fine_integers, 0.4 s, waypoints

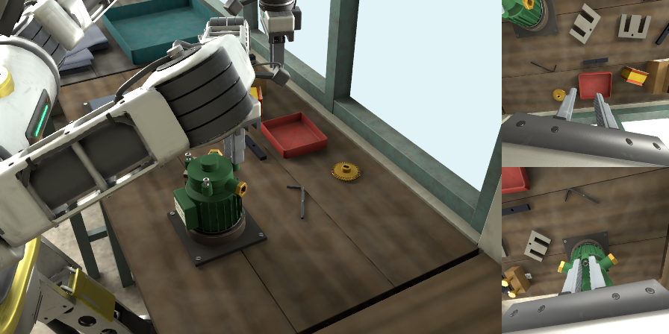R 369 124 157, 0 0 -100, 39 -92 0, 15. L 474 321 216, 0 0 -100, 0 100 0, 34. Base. Camera 326 -605 679, 8 79 -60, 99 -12 -3
36868,12398,15698,-30759,-6271,61,1479,47385,32140,21558,54,-31384,34,3367,0,0,0

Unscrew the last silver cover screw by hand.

36861,12416,15682,-31018,4889,18,0,47372,32125,21588,51,-31399,40,3367,-3,-1,0
